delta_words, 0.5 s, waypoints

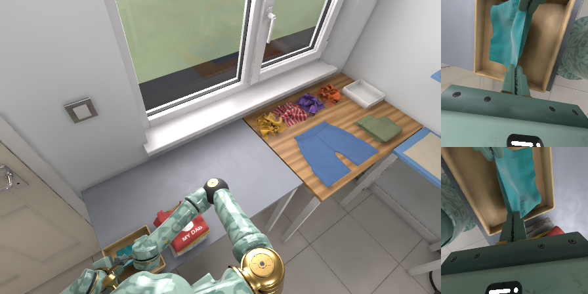R -232 967 231, -22 95 23, -47 -31 82, 2. L -321 971 176, 5 92 38, 48 31 -82, 2. Base. Camera 1049, 4 79 61, 100 -5 0

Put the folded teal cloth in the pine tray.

R right 9 down 22 near 14 tipnear 4 cw 1 tipright 3 close 2 L right 8 down 20 near 12 tipnear 4 tipright 2 close 2
